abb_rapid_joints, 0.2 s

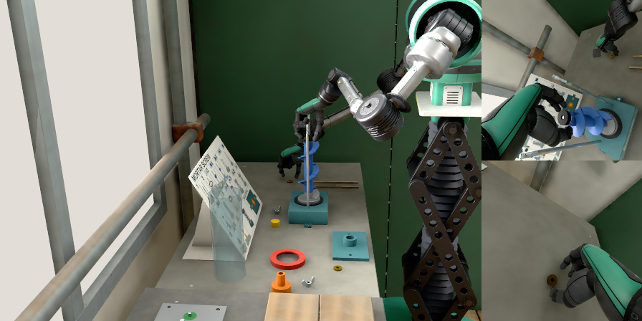R joints 23 24 -41 57 4 -38 54, 524 -260 31, 0 0 -100, 97 -25 0, 26, tips 15 18 124, 15 75 125, 6 43 74, -10 40 66, -21 39 59. L joints 37 34 -65 119 16 -81 39, 406 36 280, 9 19 -98, -88 47 0, 37, tips 15 -21 124, 23 -73 125, 6 -73 125, -10 -40 66, -22 -39 60. Torso joints 442. Base. Camera 165 1783 795, 25 -91 -32, -97 -25 -5
T_ROB_R: MoveAbsJ [23.0,23.8,-40.7,57.2,3.6,-37.7,53.8], vmax, fine, tool0;
T_ROB_R: g_MoveTo 26.0;
T_ROB_R: Set_thumb [15.0,18.3,124.5];
T_ROB_R: Set_index [14.9,75.2,124.9];
T_ROB_R: Set_middle [6.3,43.4,74.0];
T_ROB_R: Set_ring [-9.6,40.1,65.8];
T_ROB_R: Set_little [-21.1,39.4,59.5];
T_ROB_L: MoveAbsJ [37.5,34.1,-65.1,119.2,16.2,-80.6,38.8], vmax, fine, tool0;
T_ROB_L: g_MoveTo 36.5;
T_ROB_L: Set_thumb [14.8,-21.0,124.5];
T_ROB_L: Set_index [23.3,-72.6,125.4];
T_ROB_L: Set_middle [5.9,-72.5,124.9];
T_ROB_L: Set_ring [-9.9,-40.4,65.7];
T_ROB_L: Set_little [-21.6,-39.2,59.8];
Set_torso [441.8];
Set_base [0.0,0.0,0.0];

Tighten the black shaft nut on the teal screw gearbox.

T_ROB_R: MoveAbsJ [22.9,24.0,-40.6,57.6,3.6,-37.8,53.8], vmax, fine, tool0;
T_ROB_R: Set_thumb [15.3,18.5,124.4];
T_ROB_R: Set_index [14.9,75.4,124.8];
T_ROB_R: Set_middle [6.3,43.7,73.8];
T_ROB_R: Set_ring [-9.6,40.2,65.4];
T_ROB_R: Set_little [-21.6,39.5,59.6];
T_ROB_L: MoveAbsJ [36.4,22.1,-64.8,112.8,3.7,-101.8,59.5], vmax, fine, tool0;
T_ROB_L: Set_thumb [14.6,-21.2,124.5];
T_ROB_L: Set_index [23.3,-72.5,125.4];
T_ROB_L: Set_ring [-9.9,-40.5,65.5];
T_ROB_L: Set_little [-21.4,-39.3,59.9];
Set_torso [440.5];
Set_base [0.1,0.0,0.0];
